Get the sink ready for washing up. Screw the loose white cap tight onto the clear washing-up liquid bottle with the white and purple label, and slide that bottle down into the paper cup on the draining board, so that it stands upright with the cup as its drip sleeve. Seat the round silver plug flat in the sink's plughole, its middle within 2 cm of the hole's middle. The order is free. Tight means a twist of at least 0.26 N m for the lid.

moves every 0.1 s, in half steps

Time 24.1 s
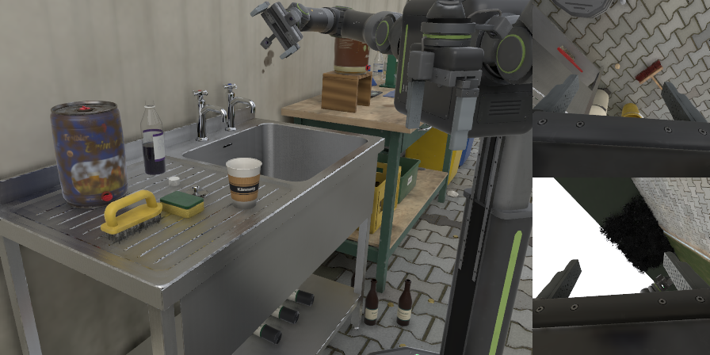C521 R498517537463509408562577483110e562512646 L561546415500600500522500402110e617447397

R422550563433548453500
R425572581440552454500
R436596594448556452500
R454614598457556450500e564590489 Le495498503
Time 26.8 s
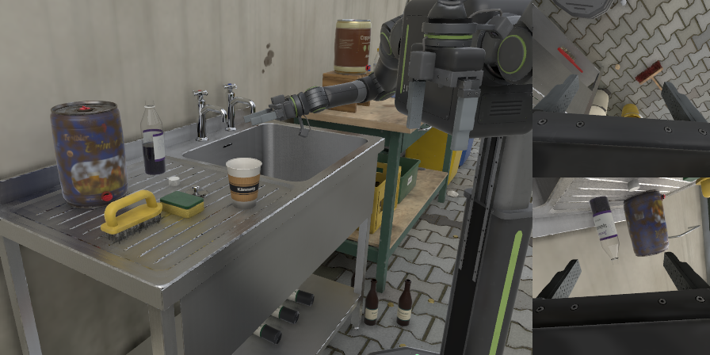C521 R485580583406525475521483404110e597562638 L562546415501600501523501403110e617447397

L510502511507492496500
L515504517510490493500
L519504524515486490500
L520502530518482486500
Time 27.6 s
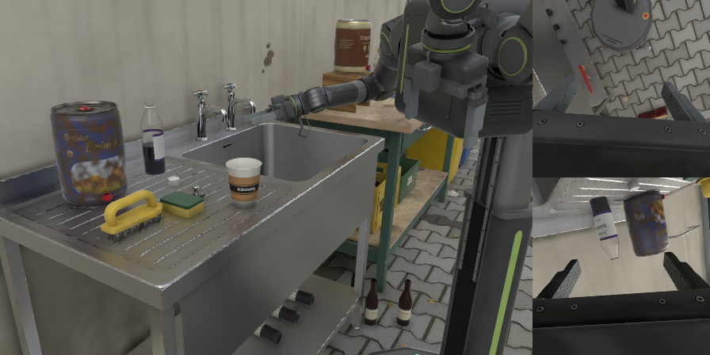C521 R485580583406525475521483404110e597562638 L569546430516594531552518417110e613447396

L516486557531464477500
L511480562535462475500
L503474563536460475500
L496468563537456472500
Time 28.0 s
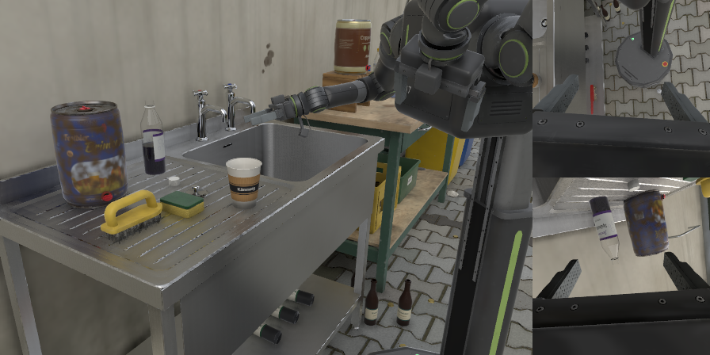C521 R485580583406525475521483404110e597562638 L569542444519579559578524442110e610448395

L486464561539454471500
L476460558539452471500
L466454551541452470500
L455452543541450470500
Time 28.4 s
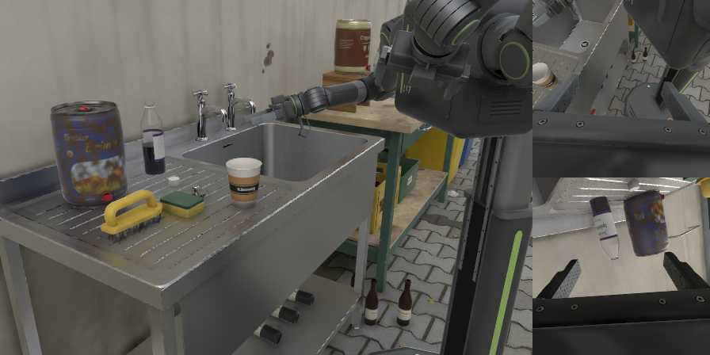C521 R485580583406525475521483404110e597562638 L563533456508554584597516481110e606449394

L445452533541450470500
L439452520541448470500
L431456511541448470500
L427460497540448473500
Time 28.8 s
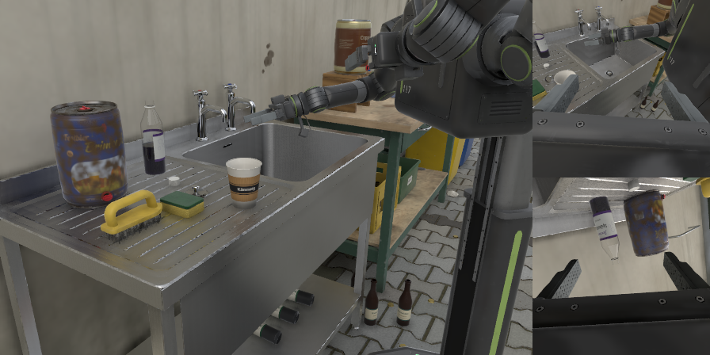C521 R485580583406525475521483404110e597562638 L550524460486530594599496516110e602451393

L423466486538448474500
L424472474536448475500
L425478464535450475500
L430486455533452476500
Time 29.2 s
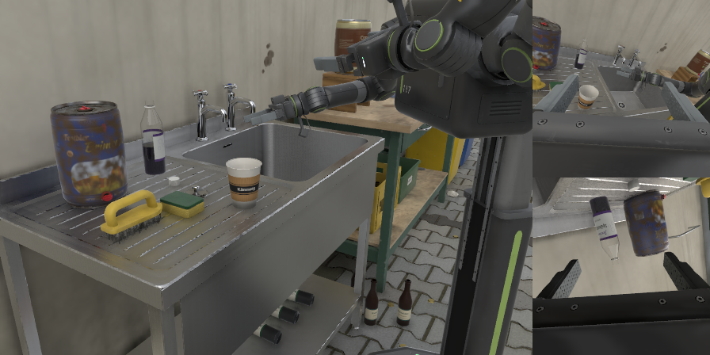C521 R485580583406525475521483404110e597562638 L531518454450509586580465550110e598453391

L436492450529454478500
L440498445528456481500
L448502443527458482500
L456506444523460484500
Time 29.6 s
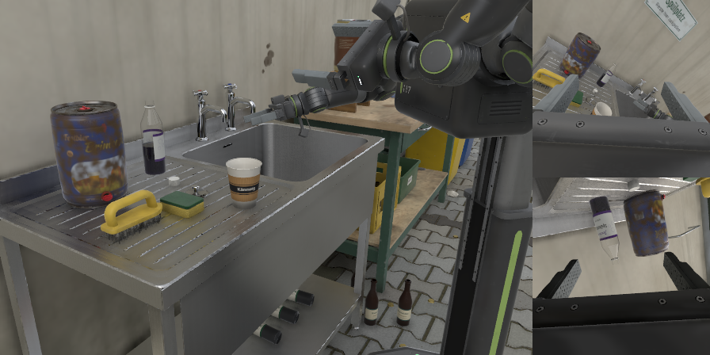C521 R485580583406525475521483404110e597562638 L518518442426502567554443562110e596455390

L463510445520464485500
L472510449516468487500
L478510453515472490500
L483510459513478491500
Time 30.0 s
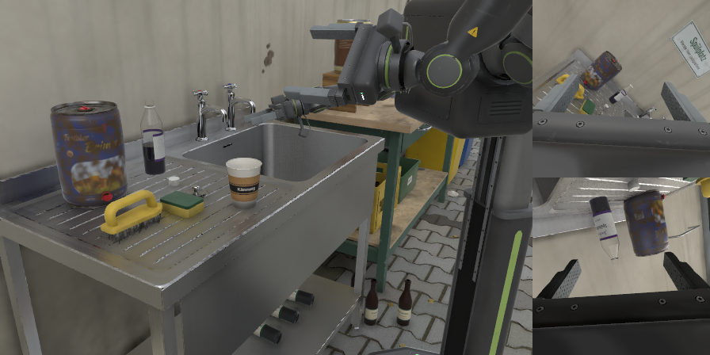C521 R485580583406525475521483404110e597562638 L511521431413502549534431564110e594457389

L488510468510482493500
L493508477506486495500
L496504484505490497500
hold
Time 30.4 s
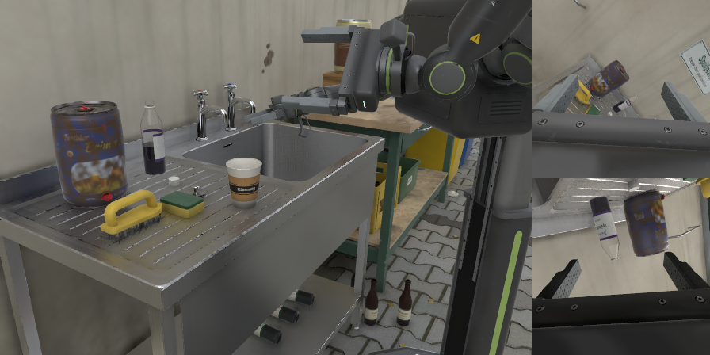C521 R485580583406525475521483404110e597562638 L509522426409503541526427563110e593457389

hold
hold
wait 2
L506498499
hold
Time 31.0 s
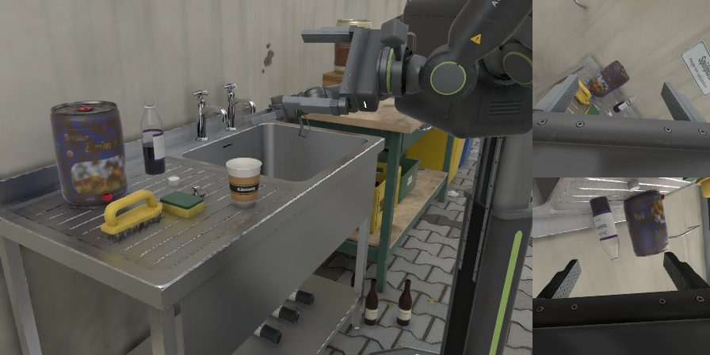C521 R485580583406525475521483404110e597562638 L509522426409503541526427563110e593457388

hold
L504498498
hold
hold
hold
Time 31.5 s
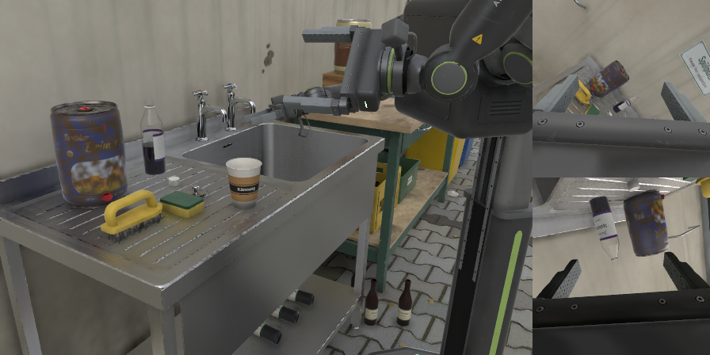C521 R485580583406525475521483404110e597562638 L510522426409503541526427563110e594458388

L506498499500502500500
L508498498497504499500
L512500496496506500500
L515502494496506502500
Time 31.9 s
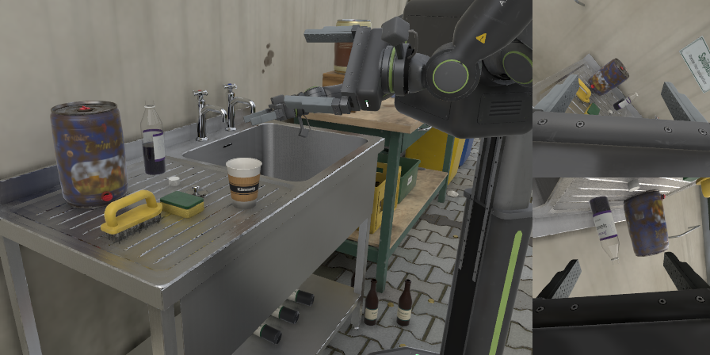C521 R485580583406525475521483404110e597562638 L511522426410504543527428563110e597459385

L517502494494508501500
L518504491492510502500
L520506490490510503500
L520512487486510503500
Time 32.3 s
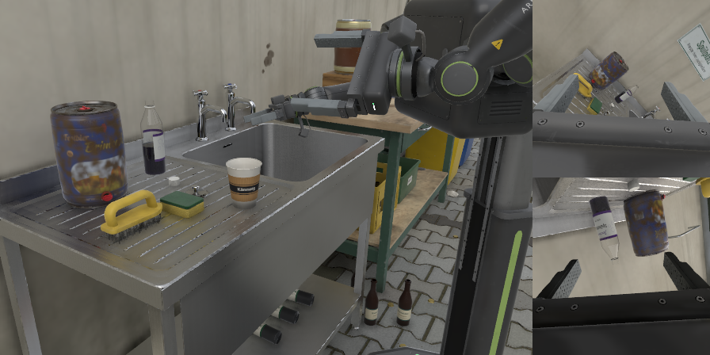C521 R485580583406525475521483404110e597562638 L514523424413505549533432565110e607466377

L520516483484508504500
L520520478482506505500
L518526473478504505500
L513532469476502506500e552580466
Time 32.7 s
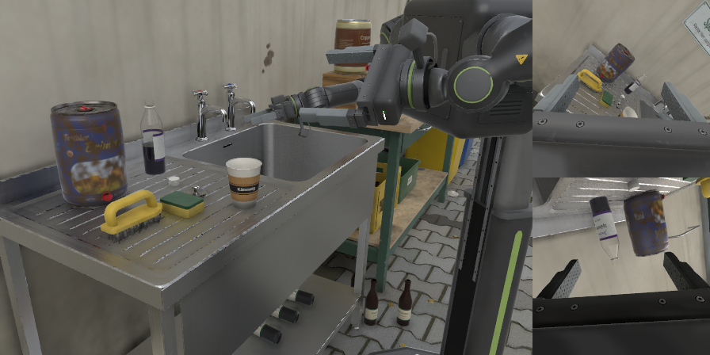C521 R485580583406525475521483404110e597562638 L517528420415510552538443573110e621482368

L509538464475498504500e544582473
L502544461473494505500e544598477
L497546454471490506500e540610482
L490548449473486505500e534616487
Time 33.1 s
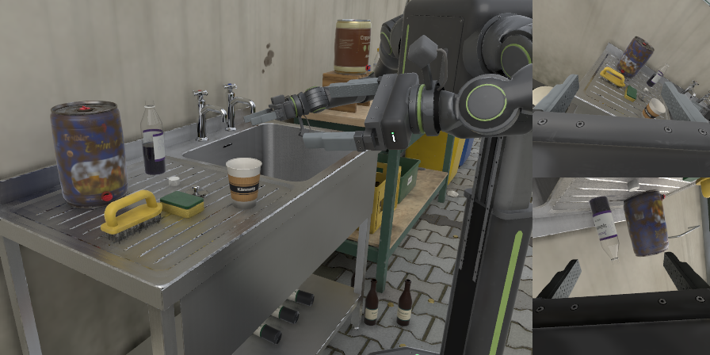C521 R485580583406525475521483404110e598562638 L517538411413516546537460584110e630504363

L485550445473480505500
L481550445475476504500
L478550444476474501500
L475548443479472499500
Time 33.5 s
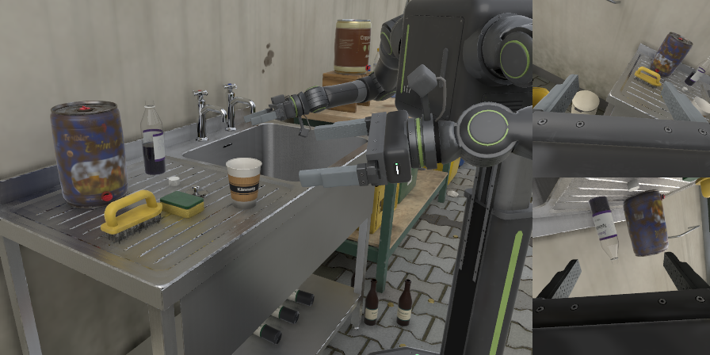C521 R486580583406525475521483404110e597562638 L513549398406521527522478595110e634530363

L476546445482470500500
L478544448484468499500
L480540452487468497500
L483538455492470497500
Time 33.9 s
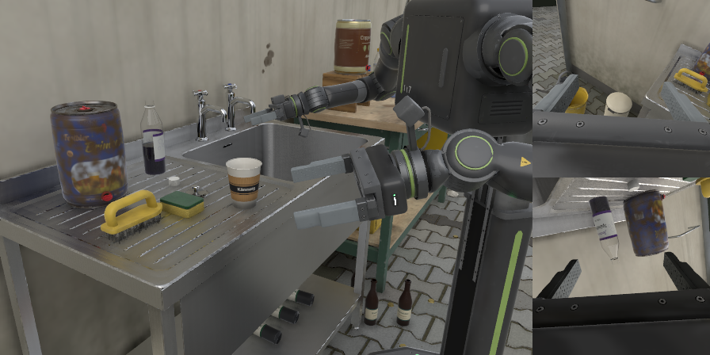C521 R485580583406525475521483404110e597562638 L507559387403524502499490599110e632553370

L487534462494472496500
L489530470495474496500
L491526473496476497500
L494522479498478496500
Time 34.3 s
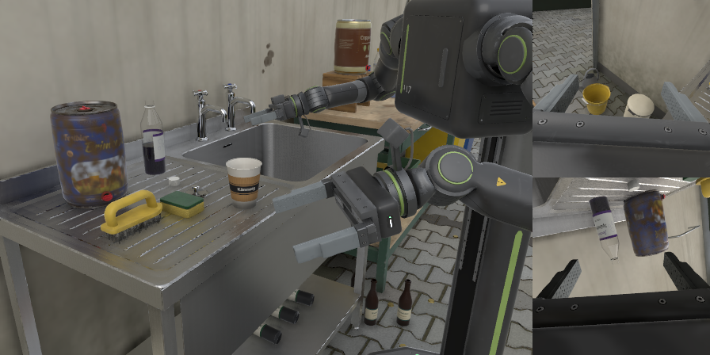C521 R485580583406525475521483404110e597562638 L504566380405526484482493598110e627568377

L497518486498482496500
L499514489499488498500
L501510493500492500500
hold
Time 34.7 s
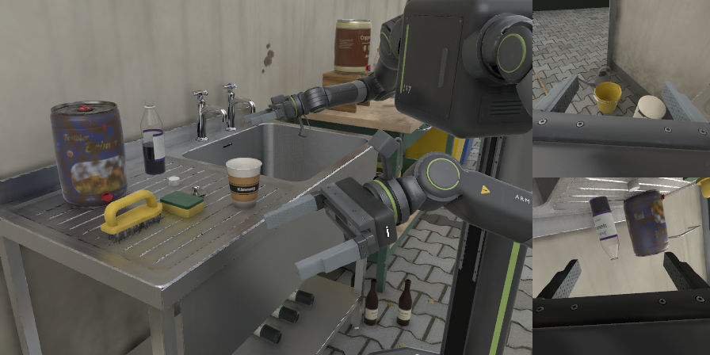C521 R485580583406525475521483404110e598562638 L503570376408528472469495595110e624575382

L502500499500498500500
hold
hold
R492502497502504499460 L498496510504498498460
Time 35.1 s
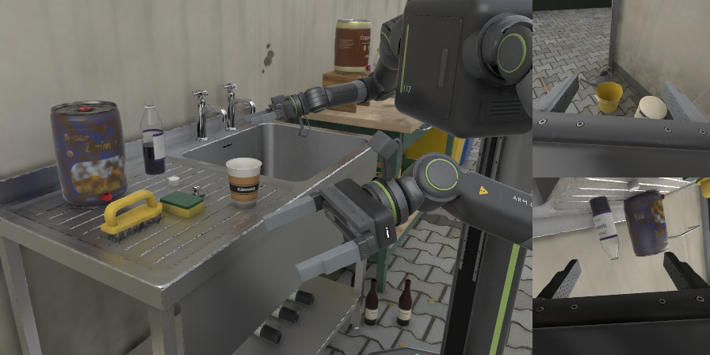C521 R485580583406525475521483404110e598562638 L503571376408528471468495595110e623576382

R480508492503506496460 L495492521507496496460
R461518482503510492460 L488488538512492494460
R446526469504514487500 L480486553518486491500
R432534459505516479460 L474482567523484488460
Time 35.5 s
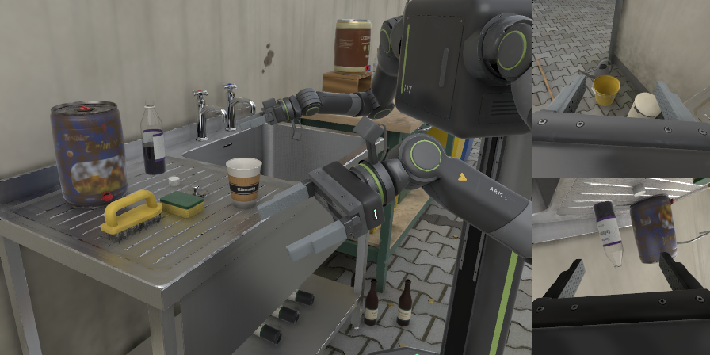C521 R477584579406530483512485402092e591579626 L500568384412535468462488592083e612583389

R424538449506514477463 L470480576525482487472
R424540444508512476500 L470478581527480486500
R426540444509512473500 L472478582527480486500
R428538443510512472500 L475478583527480486500
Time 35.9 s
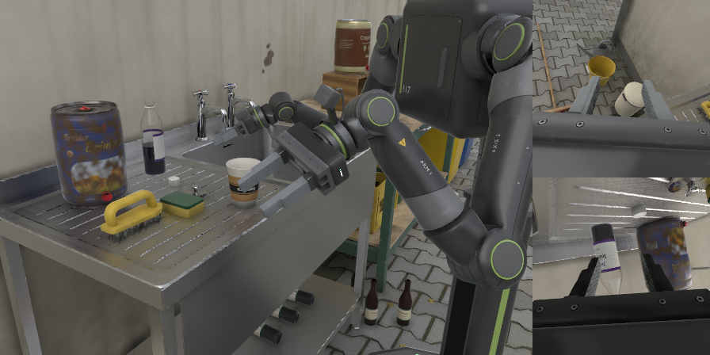C521 R460593567413548495500489401055e570596597 L493564401421550465448475582055e583592412

R430536442510510472500 L475478583527480486500
R439532446510508472500 L478480574524484485500
R448526452508508476500 L481484564520486487500
R467516465505506484500 L487488545514490493500
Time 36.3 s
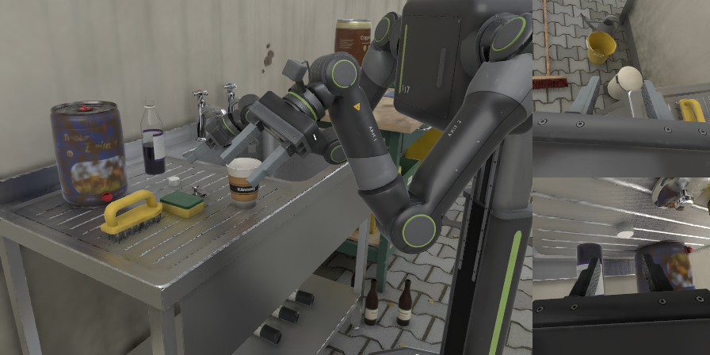C521 R447600556423563504493497400055e550596574 L487560416430562465436468570055e561588435

R482508478504504491500 L494490528510494497500
R495502489503502496500
L503498501502498499500
hold
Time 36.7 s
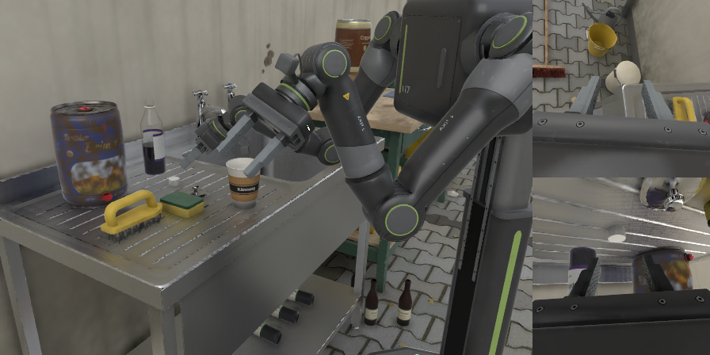C521 R443602552427568507490500401055e546595570 L486559421433566466432465565055e558586439

hold
hold
hold
R503498501
R501498502 L502500499
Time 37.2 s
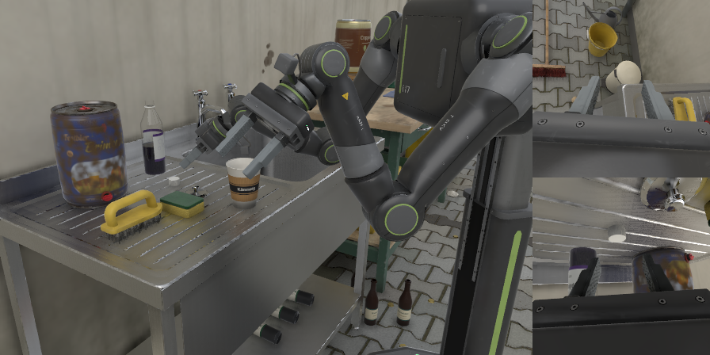C521 R443602552427568507490500400055e547595570 L486559421433566466432465565055e558586439

hold
L502498499
hold
hold
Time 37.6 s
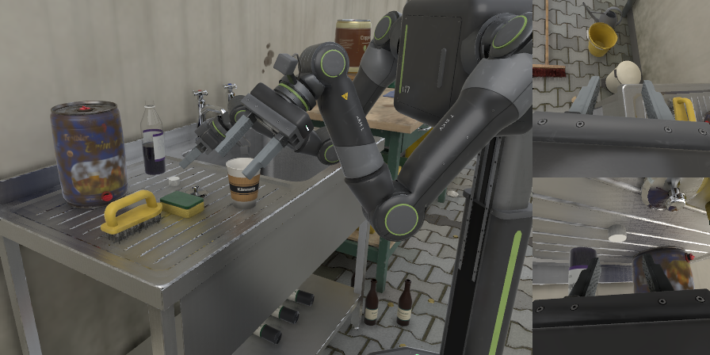C521 R442602553427568507490500400055e546595570 L485559421433566466432465565055e557586439

R498506501
R490518503
R480532506
R474542507
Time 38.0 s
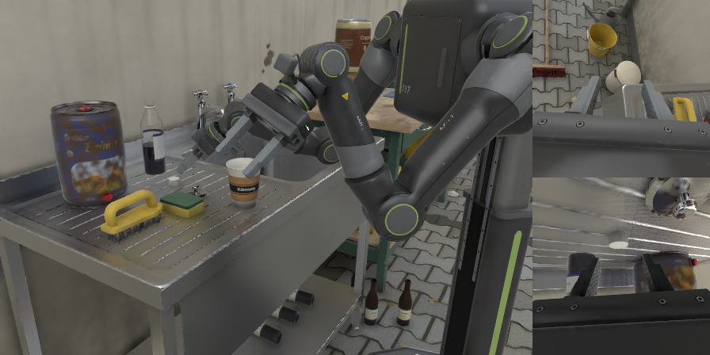C521 R440607553427568507490500401055e546595570 L486559421433566466432465565055e557586439

R472544507
R474538507500500500500
R479528504
R486520503
